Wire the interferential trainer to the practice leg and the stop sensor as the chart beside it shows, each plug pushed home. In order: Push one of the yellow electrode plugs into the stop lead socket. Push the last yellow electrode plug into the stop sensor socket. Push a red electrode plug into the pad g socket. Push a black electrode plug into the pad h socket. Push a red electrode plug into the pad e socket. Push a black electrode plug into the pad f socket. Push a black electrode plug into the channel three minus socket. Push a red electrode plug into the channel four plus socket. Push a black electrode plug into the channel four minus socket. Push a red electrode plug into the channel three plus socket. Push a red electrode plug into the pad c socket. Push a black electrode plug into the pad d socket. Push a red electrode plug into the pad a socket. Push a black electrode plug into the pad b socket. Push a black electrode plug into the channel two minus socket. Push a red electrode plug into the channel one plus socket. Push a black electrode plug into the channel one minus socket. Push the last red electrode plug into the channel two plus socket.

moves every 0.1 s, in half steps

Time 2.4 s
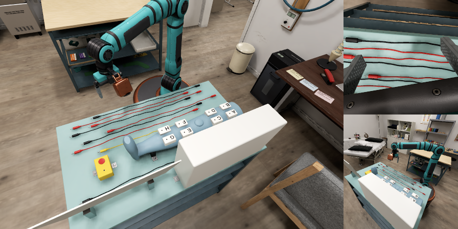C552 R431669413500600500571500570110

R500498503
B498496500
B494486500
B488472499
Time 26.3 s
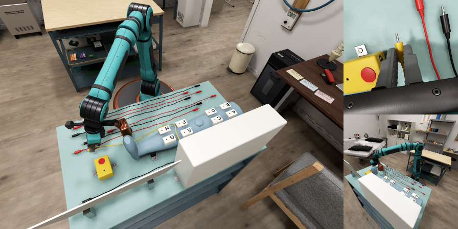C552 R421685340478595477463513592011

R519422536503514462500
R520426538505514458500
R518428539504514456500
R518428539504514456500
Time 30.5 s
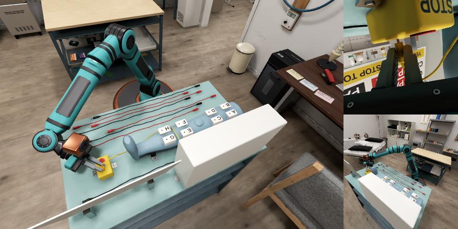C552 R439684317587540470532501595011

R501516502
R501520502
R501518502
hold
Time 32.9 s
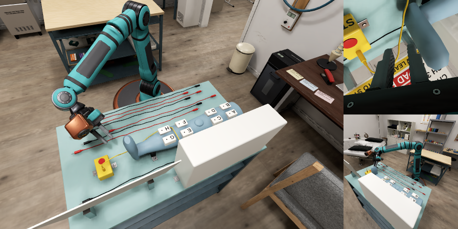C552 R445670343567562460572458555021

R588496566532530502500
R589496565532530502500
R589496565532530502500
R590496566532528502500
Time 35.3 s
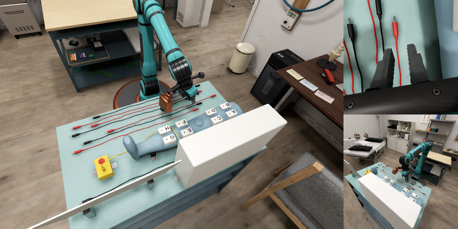C552 R537676407537592510553488416021

R509578508528524500500
R501566502523520500500
R498546501516514500500
R498524501
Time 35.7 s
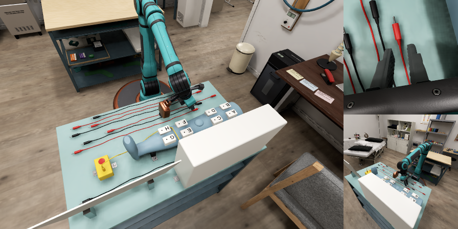C552 R538688407538591518543500410021

hold
hold
hold
R505504506500500500494
R513512510500498500500
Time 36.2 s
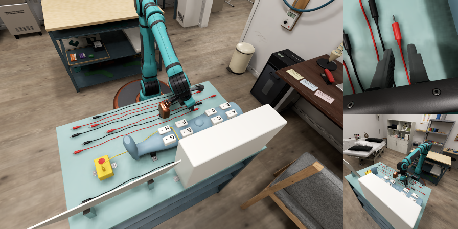C552 R538689408538591518543500409015

R521524517500496500500
R526530517500494500500
R526534517
R524532517500496500500
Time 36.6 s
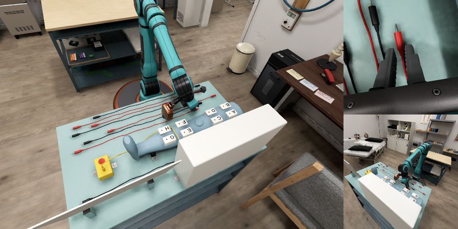C552 R542694410538591519545500411015

R516526513
R509516508
hold
hold
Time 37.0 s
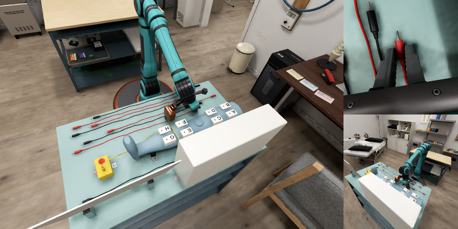C552 R544698412537591520546500411015

R500498503
R500498503500500500486
hold
hold
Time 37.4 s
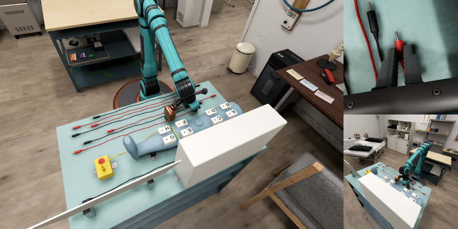C552 R544698412537591520546501411010

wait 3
R500486500498500501500
R498472497497500502500
R490452490492496506500
R482442481487494510500
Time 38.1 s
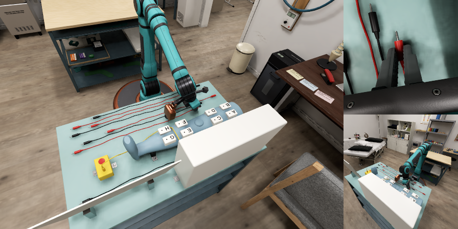C552 R544694411536592518546500411010

R471440467480490516500
R464444457473488521500
R458448449470484526500
R456450448468484528500
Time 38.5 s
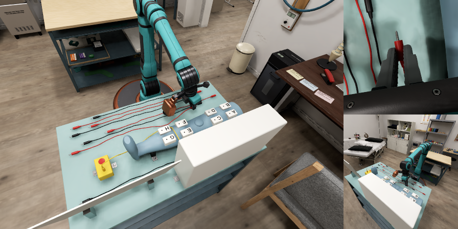C552 R538684404524597507553493416010

R456454448467484529500
R456454448467484529500
R458454449465484527500
R458454449465484527500
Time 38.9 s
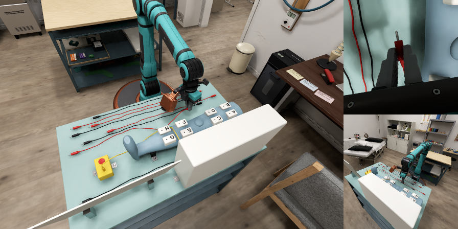C552 R530676394506599489563487424010

R456454451465484527500
R458452449467484529500
R459454451467484529500
R459456451467484529500
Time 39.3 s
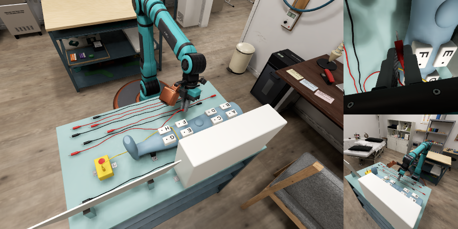C552 R523668385492595469573484434010

R458456454467484529500
R458456454465484527500
R461458454465484527500
R461460454465484527500
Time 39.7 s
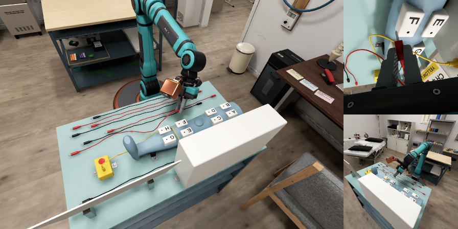C552 R515660376480584449582486445010

R463468453467484529500
R467478452467484529500
R473498450467484529500
R476512447465484527500
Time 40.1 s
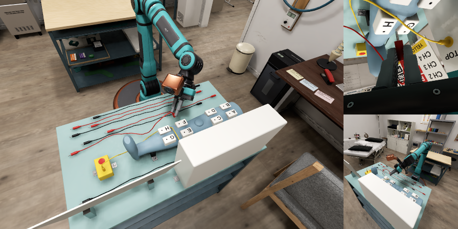C552 R510656367473567431589491456010

R481524446467484526500
R482526445470484524500
R486526447476488521500
R485520448481490515500
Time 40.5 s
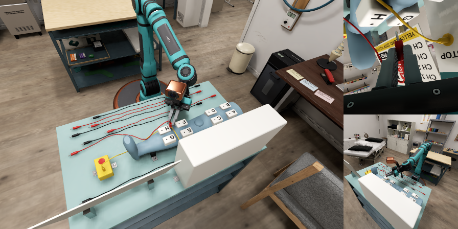C552 R506661357471549418594498466010

R486512453489494509500
R484506457
R488500469
R491500479
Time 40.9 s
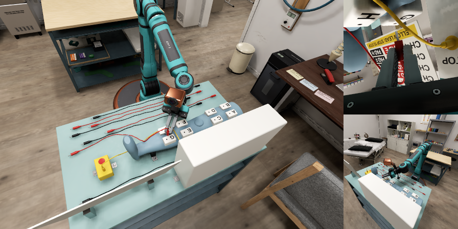C552 R504663349471544415595500468010

R495498491
hold
R498496501498500501500
hold
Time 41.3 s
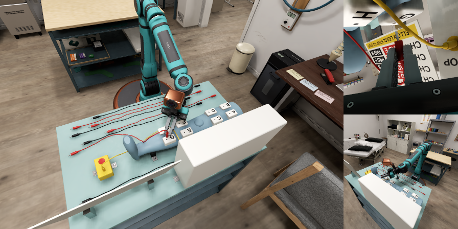C552 R503663347471543415595500468010

hold
hold
R500500503
R500504503
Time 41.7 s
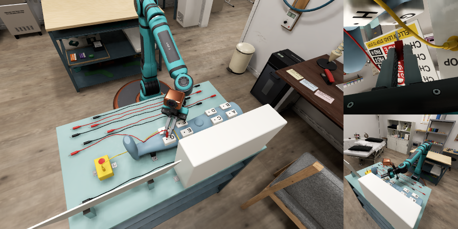C552 R503663347471543414595500468010

R500508503
R501510502
R500512503
R500512503
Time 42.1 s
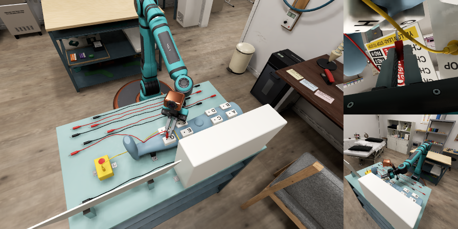C552 R503666347471543414595500468010

R500510503
R500510503
R500510503
R500512503
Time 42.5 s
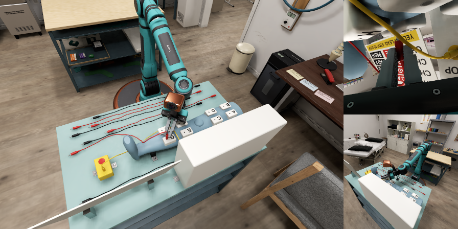C552 R503668347471542414595500468010

R500514503
R500514503
R500516500
R500518500
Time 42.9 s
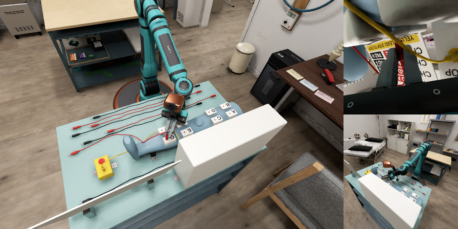C552 R503669347471542414595500468010

R500520500
R498520501
hold
hold
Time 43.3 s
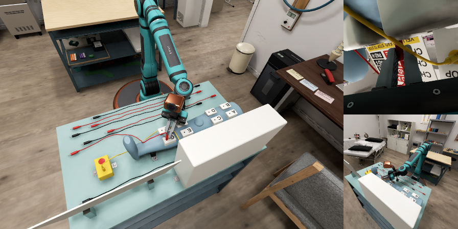C552 R503670347471541413595500468010

R498498501503500500500
R498498501504500499500
hold
hold
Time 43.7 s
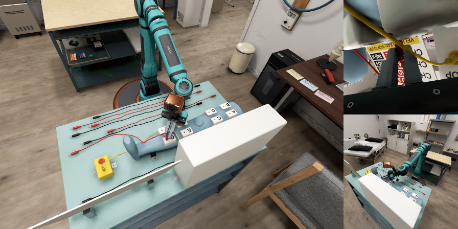C552 R503670347471542414595500468010

hold
hold
R500500503502500499510
hold
hold
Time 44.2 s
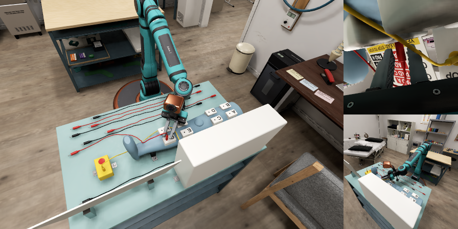C552 R503670347471543414595500468020

R500496503
hold
R501494504
R502494509
R505488519
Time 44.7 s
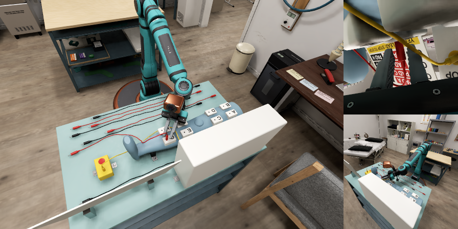C552 R504670348471543414595500468020

R509482531503502498500
R514470547508504494500
R519460559513506490500
R521452565518510484500
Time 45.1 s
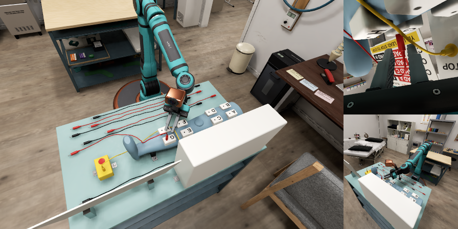C552 R506666355471547417594498466020

R520450564524514479500
R521454562529514475500
R523462561532514472500
R526476561532516472500
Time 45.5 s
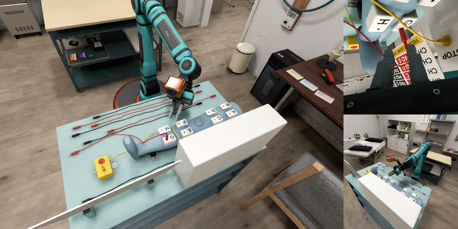C552 R510658366472564428590491458020

R529496559532516472500
R535516557532516472500
R537528557532516472500
R539534559531516475500
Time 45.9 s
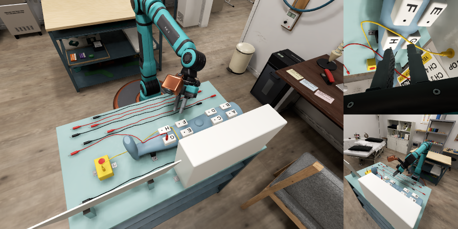C552 R516659376479580445583485446020

R539534559531516475500
R537534560532516472500
R537534560532516472500
R537536560532516472500
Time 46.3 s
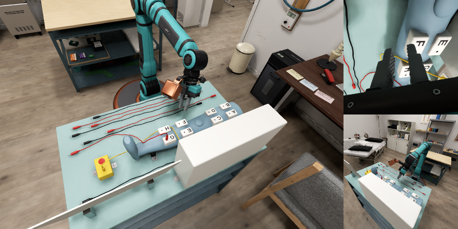C552 R523666386488592463575484436020

R539536559530516474500
R537536557532516472500
R536536558532516472500
R536536558532516472500
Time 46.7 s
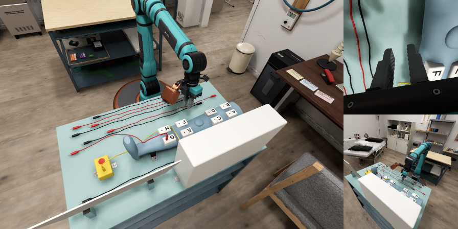C552 R530673397502598482565485426020

R537536560530516474500
R537534560530516474500
R539534559532514472500
R537536557532514472500
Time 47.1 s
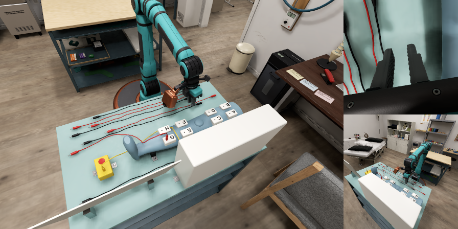C552 R537679407517598500555490417020

R537536557530514474500
R533534555529514475500
R530528548525514477500
R521520537519510482500
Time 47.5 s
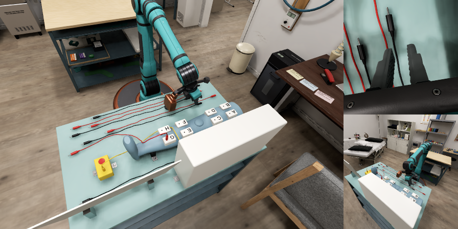C552 R543686417533593515547497412020

R514512524513506490500
R506504513506502495500
R502500506
hold
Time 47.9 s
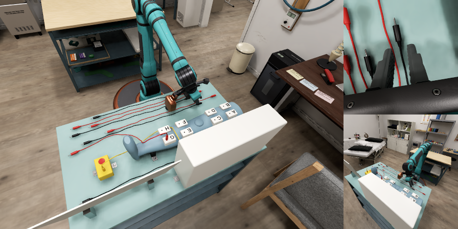C552 R545688420538590519544501410020

hold
hold
hold
R498500501
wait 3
R504504505500500500495
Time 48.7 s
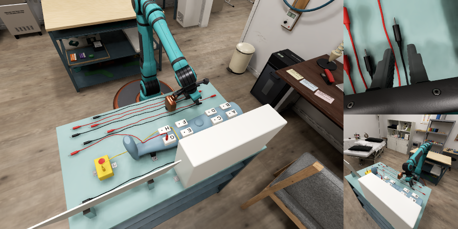C552 R545688420538590519544501410020

R510512510
R520526515500498500500
R525534519
R525538519
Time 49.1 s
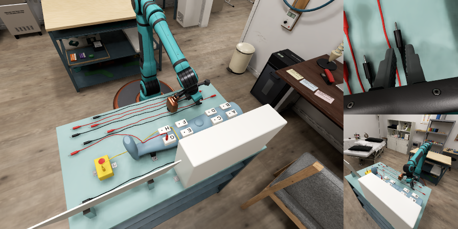C552 R548692422538590520545501411015

R522534515
R514526512
R509516508
R504506505
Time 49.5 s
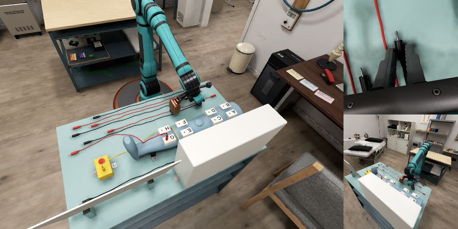C552 R551697424538590520545501411015

hold
R501502502498498501485
hold
hold
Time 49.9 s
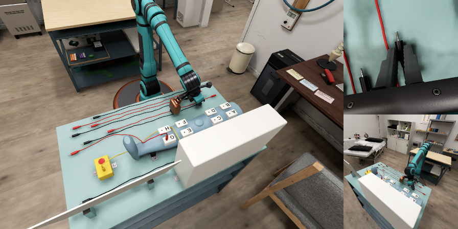C552 R552698424537591520545501411011

hold
hold
hold
R500490500
R496474498497500500500
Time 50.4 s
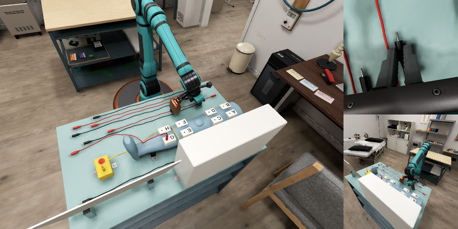C552 R552697424537591520546501411010

R487456490492498503500
R475442481487494510500
R461440467481490518500
R452444456473486524500
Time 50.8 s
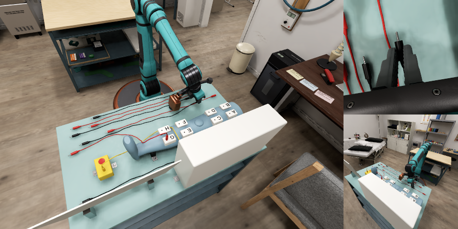C552 R548689420532594515549497413010

R446450451470484526500
R442452449468484528500
R442454449467484529500
R442454449467484529500
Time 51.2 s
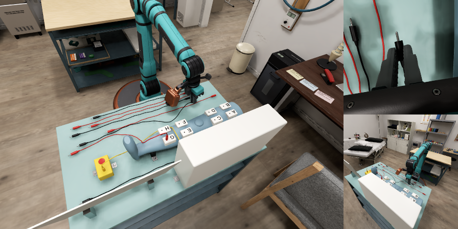C552 R539681412517598501557491418010

R442454449465484527500
R442454449465484527500
R443456451465484527500
R444456452465484530500
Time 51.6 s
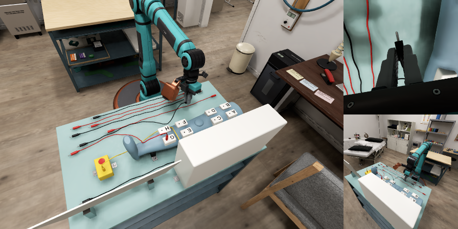C552 R528672402500598479568485428010

R444456452465484530500
R444456452467484529500
R443458453467484529500
R443458453467484529500
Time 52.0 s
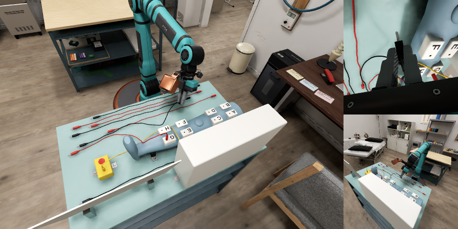C552 R520666394487591462576484437010

R444458455467484529500
R446460454465484527500
R448466454465482527500
R452476452465482527500
